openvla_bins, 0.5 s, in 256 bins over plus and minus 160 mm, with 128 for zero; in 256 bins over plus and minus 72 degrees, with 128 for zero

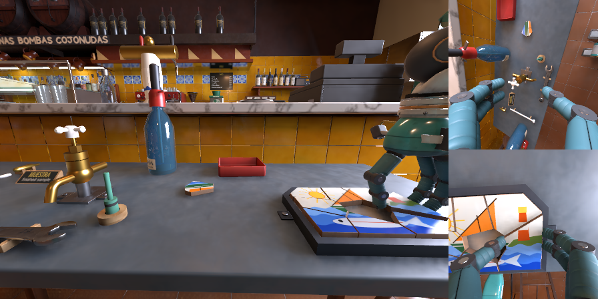R 318 92 269, 0 97 22, 100 0 -2, 56, tips 0 -36 145, 12 37 146, -12 37 147. L -238 -188 159, -1 79 62, 7 61 -79, 61, tips 0 40 146, 12 -38 146, -12 -38 147. Base. Camera 183, 0 -98 -21

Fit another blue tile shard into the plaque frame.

128 128 128 128 128 128 121 128 118 130 128 137 129 128 137 129 128 128 128 128 128 128 124 128 128 128 128 128 128 128 128 128 128 128 128
